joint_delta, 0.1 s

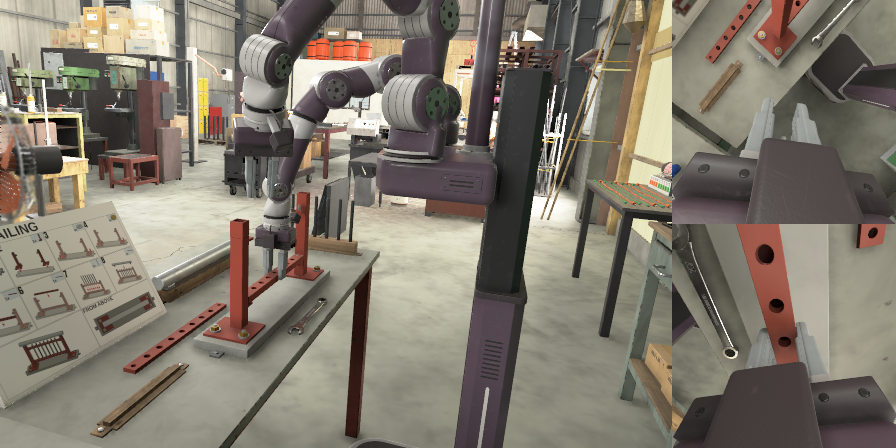R joints -37 65 29 65 0 20 -53, 402 71 89, 0 0 -100, 100 0 0, 28. L joints 56 -6 58 87 23 52 -130, 289 400 372, 17 -30 -94, -85 -53 1, 24. Torso joints 871. Base. Camera -86 1177 527, 28 -93 -24, -95 -30 5

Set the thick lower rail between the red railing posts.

R501503499498501499498490 L500500500500500500499500 B500500500
